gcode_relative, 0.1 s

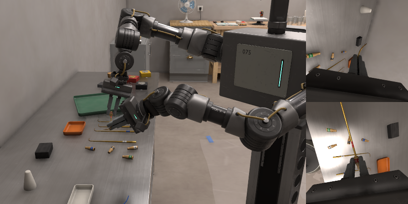R 537 -397 137, 28 -5 -96, 76 -60 26, 13. L 628 -268 154, 47 -73 -50, 33 -38 86, 2. Camera 1188 543 606, -64 -69 -35, -73 68 0

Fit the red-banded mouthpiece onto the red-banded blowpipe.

T1 G91 G1 X0.3 Y-0.2 Z-0.2 A2.2 B3.2 C0.7 S0.0
T2 G91 G1 X0.0 Y0.0 Z0.1 A-2.3 B-2.9 C-0.5 S0.0
